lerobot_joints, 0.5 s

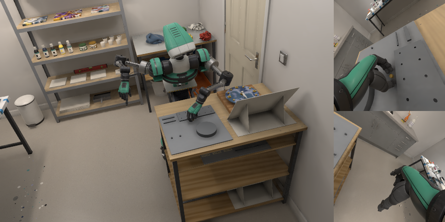R joints 70 121 -37 121 97 -69 32, 400 -476 178, -1 -1 -100, 94 -35 0, 70, tips 15 -12 123, 16 102 125, 6 44 74, -10 40 66, -22 39 60. L joints 90 21 -69 78 85 -67 -17, 588 -46 22, -1 0 -100, -34 94 0, 25, tips 15 -27 124, 24 -66 125, 6 -66 125, -10 -40 66, -21 -39 59. Torso joints 160. Base. Camera 2096 -413 1246, -80 10 -59, 21 97 -12
{"right_j1.pos": 70.1, "right_j2.pos": 120.9, "right_j3.pos": -37.4, "right_j4.pos": 120.7, "right_j5.pos": 96.8, "right_j6.pos": -68.7, "right_j7.pos": 31.9, "right_grip.pos": 73, "right_thumb_x.pos": 15.3, "right_thumb_y.pos": -12.0, "right_thumb_z.pos": 123.1, "right_index_x.pos": 15.5, "right_index_y.pos": 102.4, "right_index_z.pos": 124.8, "right_middle_x.pos": 6.3, "right_middle_y.pos": 43.8, "right_middle_z.pos": 74.2, "right_ring_x.pos": -9.7, "right_ring_y.pos": 39.8, "right_ring_z.pos": 66.5, "right_little_x.pos": -21.6, "right_little_y.pos": 39.1, "right_little_z.pos": 60.1, "left_j1.pos": 90.2, "left_j2.pos": 20.8, "left_j3.pos": -69.2, "left_j4.pos": 78.3, "left_j5.pos": 85.3, "left_j6.pos": -67.5, "left_j7.pos": -17.3, "left_grip.pos": 26, "left_thumb_x.pos": 15.1, "left_thumb_y.pos": -26.7, "left_thumb_z.pos": 123.8, "left_index_x.pos": 23.6, "left_index_y.pos": -66.1, "left_index_z.pos": 125.1, "left_middle_x.pos": 6.3, "left_middle_y.pos": -66.5, "left_middle_z.pos": 124.9, "left_ring_x.pos": -9.8, "left_ring_y.pos": -40.1, "left_ring_z.pos": 66.3, "left_little_x.pos": -21.0, "left_little_y.pos": -39.2, "left_little_z.pos": 59.3, "t1.pos": 160.3, "forward.pos": 0.0, "left.pos": 0.0, "turn_left.pos": 0.0}

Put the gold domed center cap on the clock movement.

{"right_j1.pos": 70.1, "right_j2.pos": 120.9, "right_j3.pos": -37.3, "right_j4.pos": 120.8, "right_j5.pos": 96.8, "right_j6.pos": -68.7, "right_j7.pos": 31.9, "right_grip.pos": 73, "right_thumb_x.pos": 15.7, "right_thumb_y.pos": -11.6, "right_thumb_z.pos": 123.1, "right_index_x.pos": 15.4, "right_index_y.pos": 105.3, "right_index_z.pos": 123.7, "right_middle_x.pos": 6.2, "right_middle_y.pos": 43.9, "right_middle_z.pos": 73.9, "right_ring_x.pos": -9.7, "right_ring_y.pos": 39.9, "right_ring_z.pos": 66.4, "right_little_x.pos": -21.4, "right_little_y.pos": 39.1, "right_little_z.pos": 60.0, "left_j1.pos": 90.2, "left_j2.pos": 20.8, "left_j3.pos": -69.2, "left_j4.pos": 78.3, "left_j5.pos": 85.3, "left_j6.pos": -67.5, "left_j7.pos": -17.4, "left_grip.pos": 12, "left_thumb_x.pos": 15.2, "left_thumb_y.pos": -32.9, "left_thumb_z.pos": 124.8, "left_index_x.pos": 23.8, "left_index_y.pos": -57.8, "left_index_z.pos": 125.6, "left_middle_x.pos": 6.3, "left_middle_y.pos": -58.8, "left_middle_z.pos": 126.0, "left_ring_x.pos": -9.9, "left_ring_y.pos": -40.2, "left_ring_z.pos": 65.6, "left_little_x.pos": -20.8, "left_little_y.pos": -39.2, "left_little_z.pos": 59.3, "t1.pos": 160.2, "forward.pos": 0.1, "left.pos": 0.2, "turn_left.pos": 0.0}
